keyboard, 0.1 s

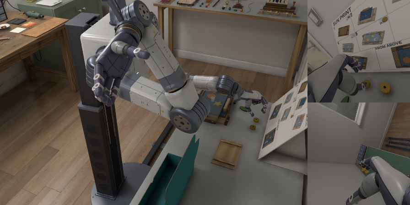R -70 296 499, 39 -5 -92, -77 53 -36, 96, tips 15 -12 123, 21 106 124, 4 106 125, -13 107 122, -28 104 102. L 478 880 1103, 35 93 -12, -93 34 -10, 37, tips 15 -21 125, 24 -73 126, 7 -73 125, -10 -40 66, -22 -39 60. Base. Camera 940, -2 59 81, 100 3 0

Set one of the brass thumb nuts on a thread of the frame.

-
